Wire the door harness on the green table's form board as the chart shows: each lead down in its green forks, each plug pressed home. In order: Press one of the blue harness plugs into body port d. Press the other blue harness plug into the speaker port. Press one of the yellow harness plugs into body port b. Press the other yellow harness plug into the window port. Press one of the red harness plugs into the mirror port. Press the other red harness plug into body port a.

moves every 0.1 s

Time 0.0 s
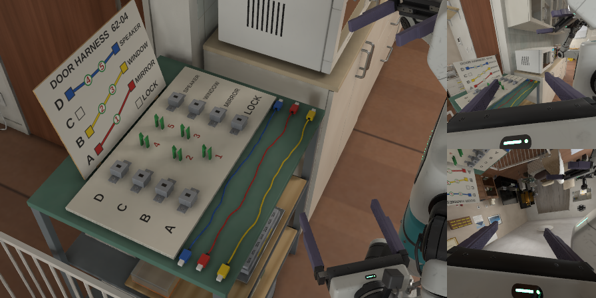C548 R570664475415507447547464419128e628715561 L550710399482507598598493518128e592774335

hold
R500497500 L500497500
R500491500e500490500 L500490500e500491499
R500484500e500483500 L500483500e501483501
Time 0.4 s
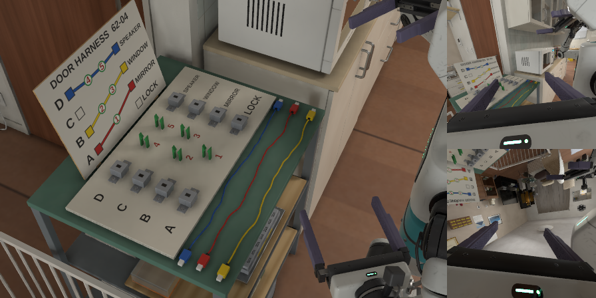C548 R570661475415507447547464419128e628713561 L550706399482507598598493518128e592772334

R501480500e501480500 L500481500e502480502
R500484500e501483500 L500484500e502483502
R500491500 L500491500e501490501
R500497500
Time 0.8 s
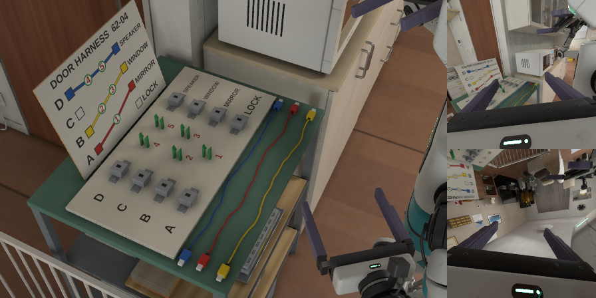C548 R570656475415507447547464419128e628706561 L550701399482507598598494518128e593765335

hold
hold
hold
R500506501502500498493 L499503502499501500493
R500513502504499496487 L497507505498502501487
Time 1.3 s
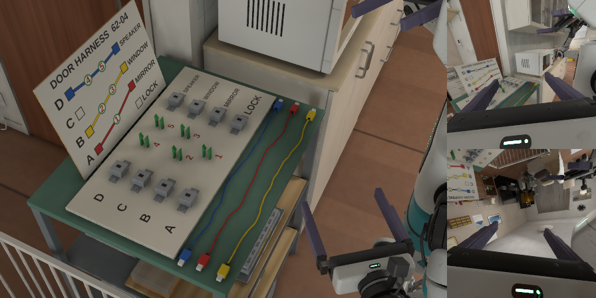C548 R570656475415509447547465419128e628706561 L550701400483508598598494518128e592765335

R500521504506499494500 L495512510496503501500
R500529506508499492480 L494516514495504502480
R500538508511498489500 L493520517494505503500
R500543510513497487493 L491524518492505503492
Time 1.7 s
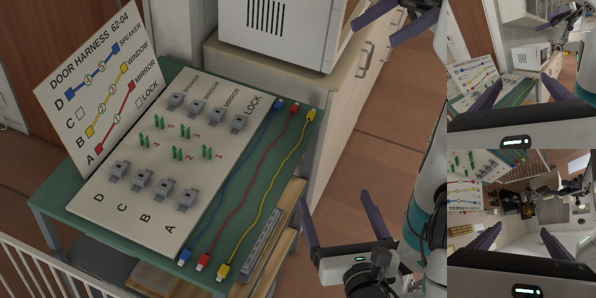C548 R570666477418522447545468417108e632708562 L548707404488513598599497513108e591765335

R501545511513497487500 L490525519491505503500
R503544512513498486493 L490525520491506503493
R504544512514498486500 L490525520491506504500
R504542513514498486492 L491525519491506504492
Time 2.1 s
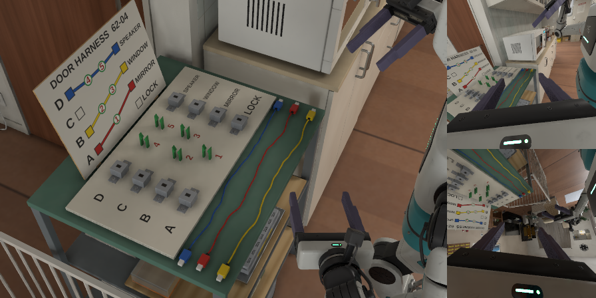C548 R571689482428551452543478412094e635710563 L543719414497527596600504502094e586762333

R505542514513498486500 L491524519490505505500
R506540515513498486493 L490524520489505505492
R507540516513498485500 L491523520489506506500
R507539517512498485492 L491523519489506506492
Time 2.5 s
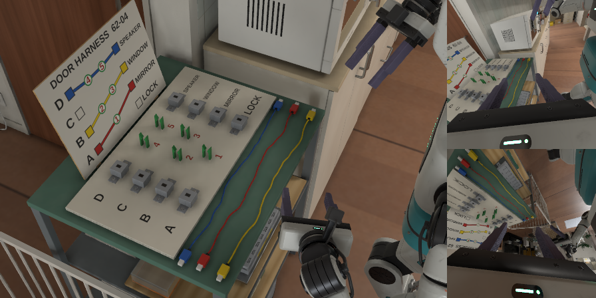C548 R574704488441571461542486410079e635710563 L539729422503540592599509493078e577757330

R508537517512498486500 L490523519488505506500
R510536518513498486492e503494502 L491522519488505507492
R511535520513498485500e509486504 L491521519488506508500
R512533521512498485492e510485504 L491521519487506508492
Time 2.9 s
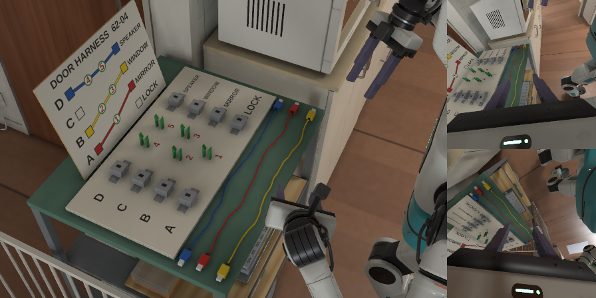C548 R577721496460588474543493410063e636707563 L536739431507556583597517481062e565747328

R512531521511497485500e507486503 L490520519486505508500
R513530521511497486492e504486502 L490519518485505508492
R515528522511497486500 L490518517485505509500
R515526523511497486492 L491517517485505509493
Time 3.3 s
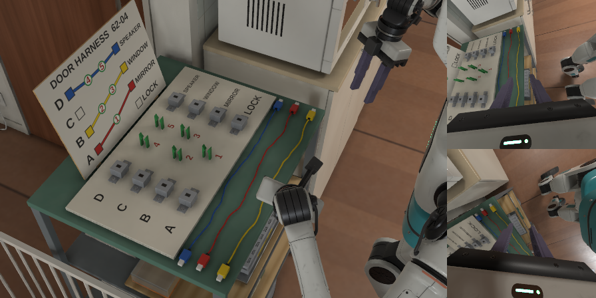C548 R584736506484598491547500412047e638703564 L531749440505576565591523466046e548739336

R515525523511497486500 L492516517485505509500
R516522523510497487493 L492515516484505509493
R517520523509497487500 L492514515484505509500
R517518524509498487500e513457501 L493512515484504509500e477490541
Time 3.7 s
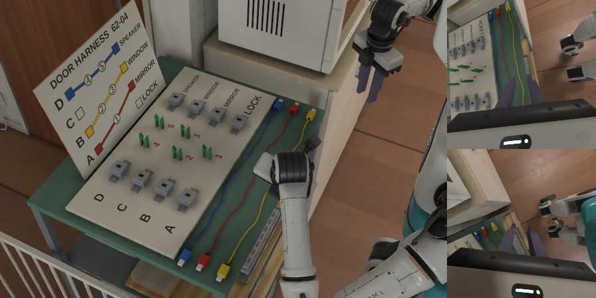C548 R591747517505600506551502414032e636705564 L527756447499589545585525453032e536737354

R516516523509497488500e514449500 L493511514484504508500e478480536
R519514527509497488500e510463499 L494509513484505508500e479473534
R519513525508497488500e504485499 L494509513484505508500e482471534
R518512523507497489500e501493499 L494508513484504509500e485470535
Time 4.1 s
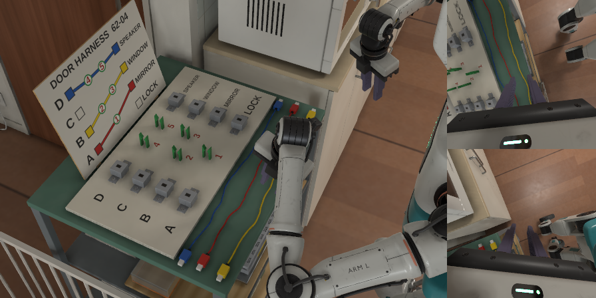C548 R598753527522596519556504417032e640690563 L524761453490597521578521441032e527727370

R518510523507497489500e501493499 L495507511484504508500e489469537
R518508523507497490500e501492499 L495506510484504508500e492469538
R518507523506496490500e502492499 L495505511484503508500e496468540
R518505523506496491500e503493499 L496503511483503508500e499468542
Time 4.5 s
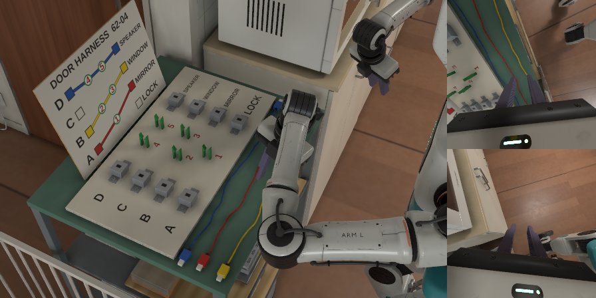C548 R606757537536588530561502421032e641687563 L522764458478598497572514432032e523713387

R518504523506497491500e503493499 L496502510483504508500e504469542
R517504522506497491500e503492499 L496502509484504507500e508471541
R515503519505497492500e501492498 L497501508486503506500e509475537
R513502516504497494500e502492498 L497500507488502506500e511481532
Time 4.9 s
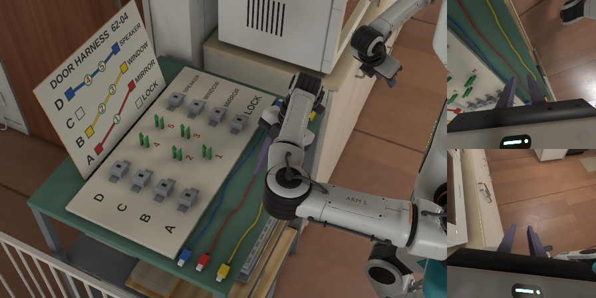C548 R613759546544581538564501423032e642684562 L520765461469592477568505427032e526700405

R509501512503498496500e502494499 L498500506492502504500e510487524
R506500508502498497500 L499500504495501502500e507493516
Le503495506
R501500501 L500500500500500501500
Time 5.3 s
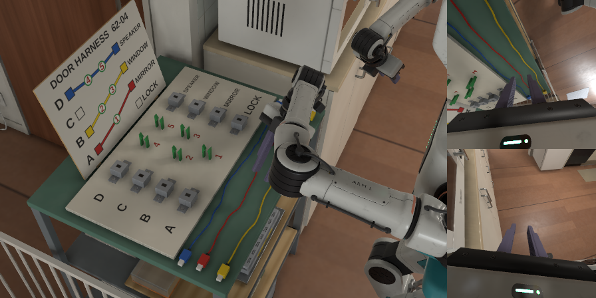C548 R617759551548577543567500425032e643683562 L519765463463587467567500426032e529696413

L500500500
hold
hold
hold
B500500504
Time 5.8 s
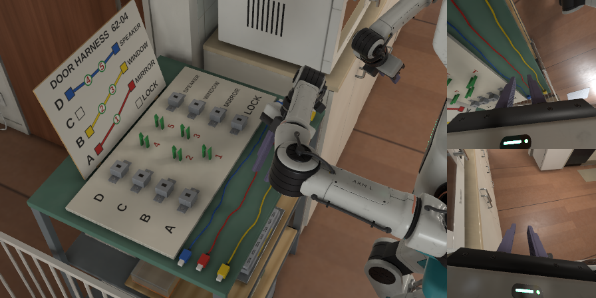C548 R617759551548577543567500425032e643683562 L519765463463587467567500426032e529696413

B500500515
B500500531
R499500499 L499500499 B500500546
R498500499 B500500557
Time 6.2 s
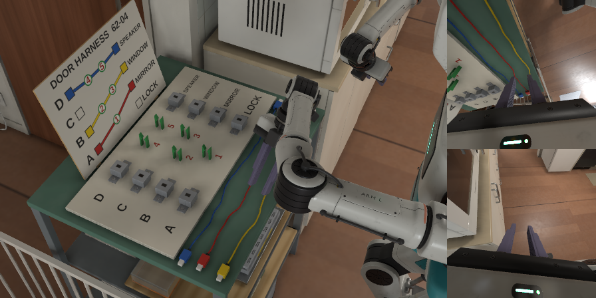C548 R603759548543577548574500433032e632683562 L516765450467587463574500433032e531696403

L500500499 B500500565
L500500499 B500500569
B500500568
B499500562
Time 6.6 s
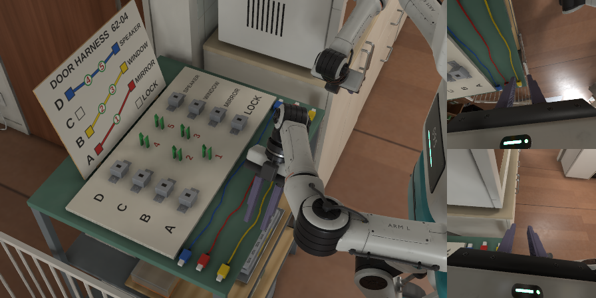C548 R579759538532577555586500450032e604683558 L514765424475587457587500450032e538696381

B499500553
B500500541
L500500501 B500500527
R500500501 B500500511
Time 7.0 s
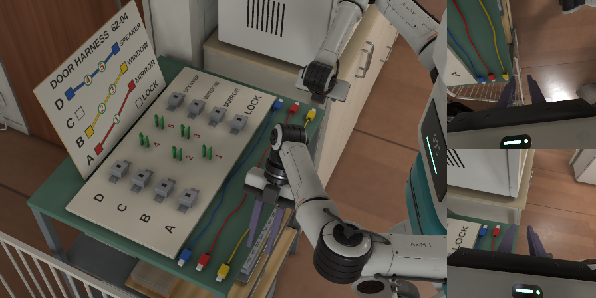C548 R568759531526577559591500460032e588683552 L516765410480587455592500460032e546696369

R502500501 L501500502
hold
hold
hold
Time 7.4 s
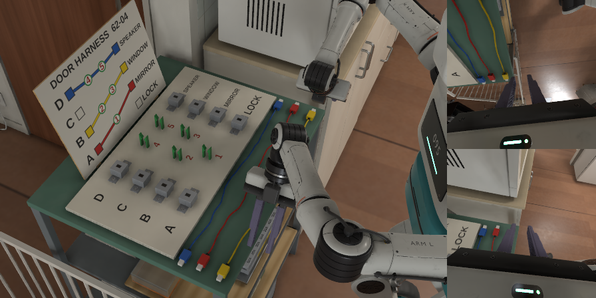C548 R569759531526577559591500459032e588683552 L516765411480587455591500460032e546696369

L500500500 B501500500
B508500499
B522500497
B537500496
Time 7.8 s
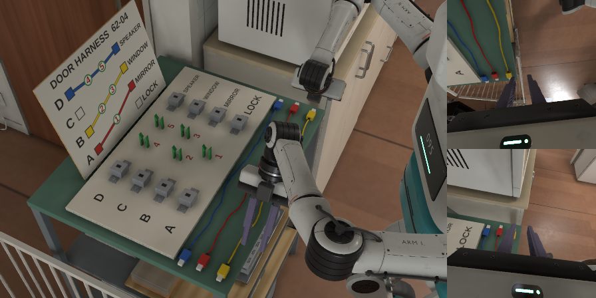C548 R563759532526577558591500459032e584683553 L510764412479587455591501459032e541696370

B549500495
B555500494
B556499493
B552499494
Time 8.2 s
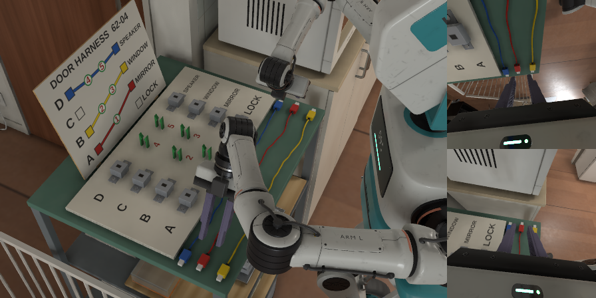C548 R541759535527577558590500457032e564683555 L486765416479587455590500457032e517696373

B544500495
B531500496
B515500498
hold
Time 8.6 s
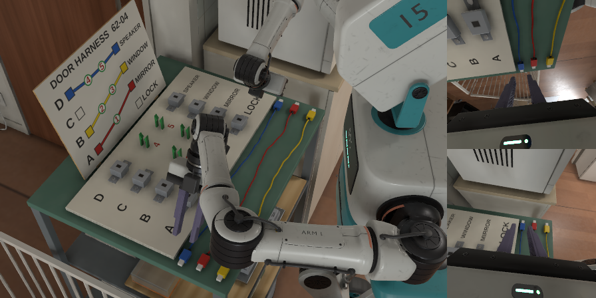C548 R530759536528577558590500456032e550683557 L473765418479587455590500457032e502696375

hold
hold
hold
hold
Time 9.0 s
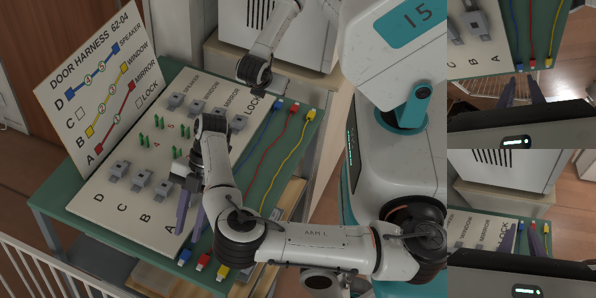C548 R531759536528577558590500456032e551683557 L475765418478587455590500457032e503696375

hold
R502505502501500501493 L500503499499500502493
R503512505503500503500 L499508499498500505500e501495503
R506521509505501505500 L499515498497500509500e501493509
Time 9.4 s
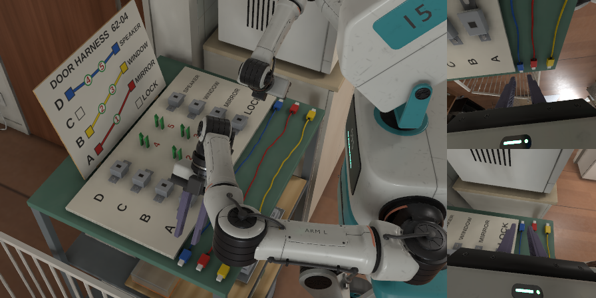C548 R532762537526576559590503456032e551684557 L474767418475585454590503457032e503695376

R509528513507501507500 L499519497495499513500e501496514
R509532513508500508500 L498521496494499515500e502498519
R508532512508500507500 L498522496494500514500e502504518
R506525509506501505500 L499518497495500510500
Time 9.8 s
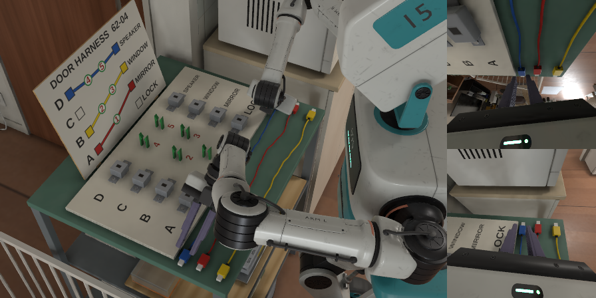C548 R535775543519571568588517457025e548690557 L473776416459574447588518456025e503695383

R504518504503501503500 L500514498496499506500
R504511500501500501500 L502509498
R506505498 L504505498499500501500
R506502497 L504502497499500500500
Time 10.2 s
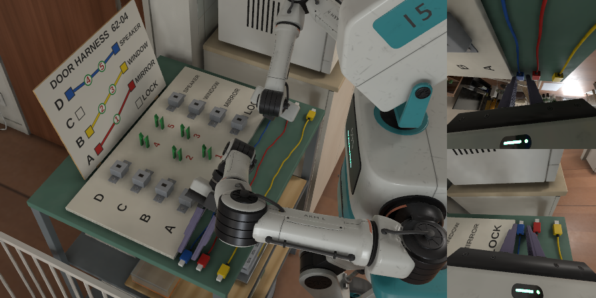C548 R538780543518569570588521457025e546693556 L474780415455569443587521456025e504698387

R506501497499500499500 L504501498499500499500
R503502498497500495500 L502502499497500494500
R500503500495500490500 L501503500495500490500
R499503501494500488500 L500503500494500488500
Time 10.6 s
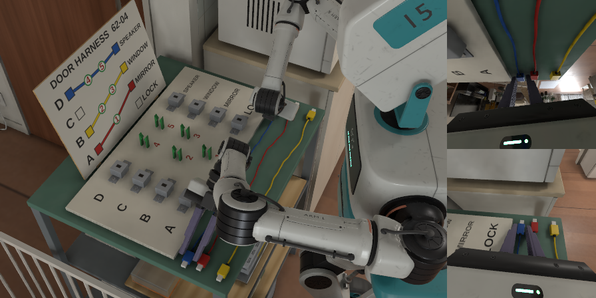C548 R539781543523570567589512456025e547694557 L475781415461570440589512456025e504699388

R500502500494500488500 L500503500495500488500
R500501500 L500502501497500493500
R500501500499500498500
hold
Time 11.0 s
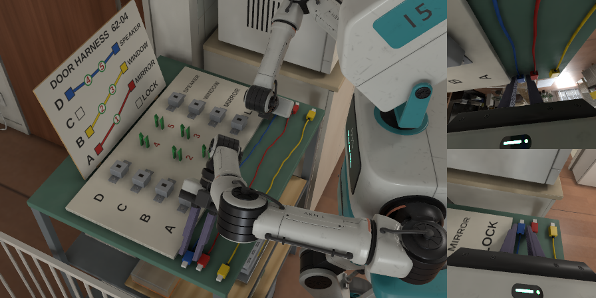C548 R539782543531571563590500456025e547694557 L475782415469571437590500455025e504701390

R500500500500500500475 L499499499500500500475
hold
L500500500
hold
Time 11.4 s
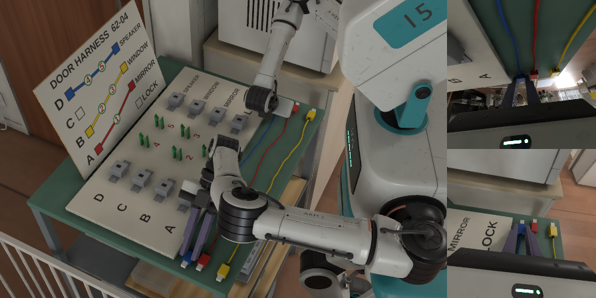C548 R539782543531571563590500456019e547694557 L475781415469571437590500456019e504701390

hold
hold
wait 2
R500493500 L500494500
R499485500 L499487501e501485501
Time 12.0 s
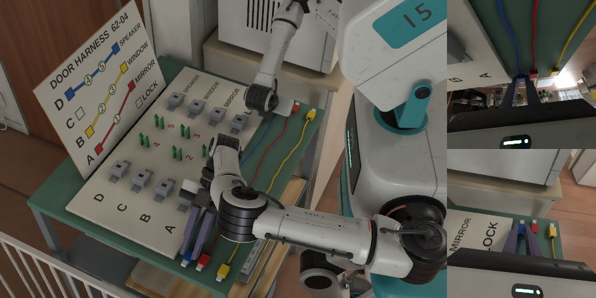C548 R539780543531571563590500456019e547693557 L475780415469571437589500455019e504700390

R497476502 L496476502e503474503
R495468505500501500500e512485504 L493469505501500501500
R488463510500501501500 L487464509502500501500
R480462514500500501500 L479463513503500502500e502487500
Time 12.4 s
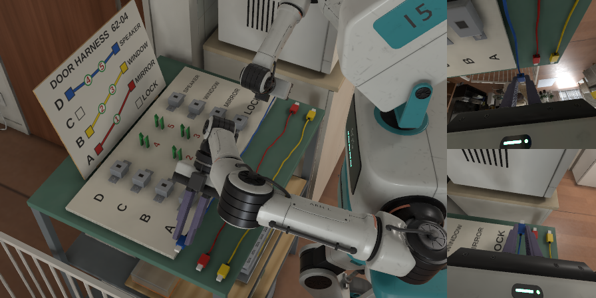C548 R534765546531572562589501455019e553687559 L470766418468572439589502455019e505690391

R471470519499500501500 L469470518504501503500
R463479523499500502500 L462479520504501504500
R458488524499500503500 L457488522506501506500
R456495524498499503500 L456495523507501508500
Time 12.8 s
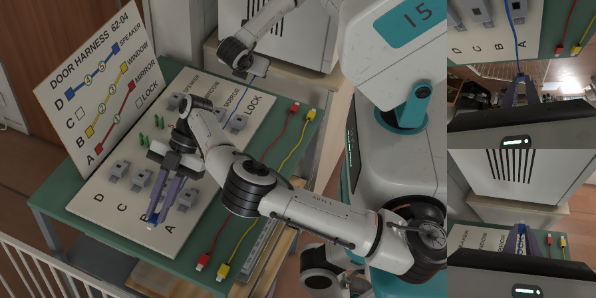C548 R520758554529574560589502454019e555684560 L456758426464574444589510455019e507689396

R456499522498499503500 L456499523508501510500
R457501522498499504500e486497491 L457501522510502512500
R459501521498499504500 L458501521512503513500
R460501520499499504500 L459502520514503512500
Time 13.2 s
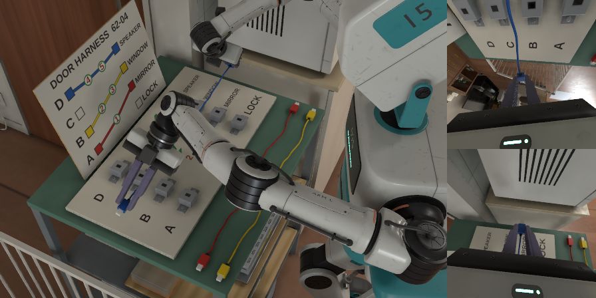C548 R500757565526578557589504454019e549683556 L435758436449575457584532457019e509693402

R461502519499499503500 L460503521515504510500
R462503518499499503500 L461503521516505509500
R465504517498499503500 L464506519516506508500
R469507515499499503500 L468508517514506507500
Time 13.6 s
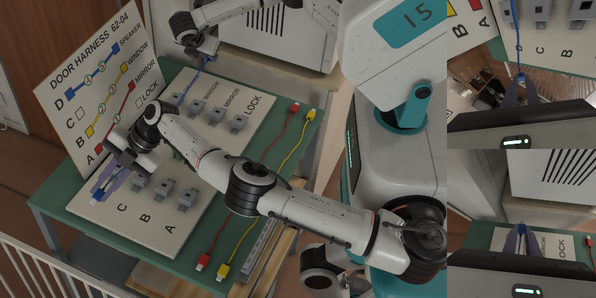C548 R484758573523580555589505454019e541685550 L419759444438575478577551461019e508697402

R475512512499499503500 L475512514512505506500
R482515508 L482514510509504505500
R489517505 L489517505506503504500
R494519502500499501500 L494518503504502504500
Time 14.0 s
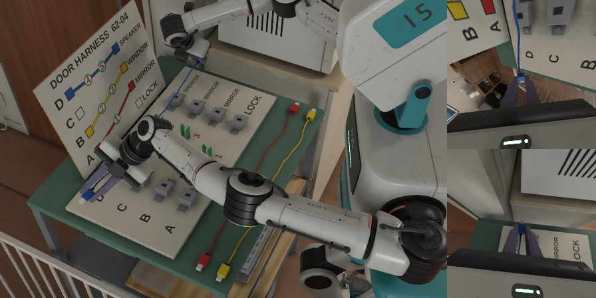C548 R478764576522581554589506455019e535689546 L413765448433573489571560464019e507702400

R498520501 L498518502
R500519500 L500517501501500502500
R500517499e500511501 L501516500
R501514497499500500500e501510502 L503514500
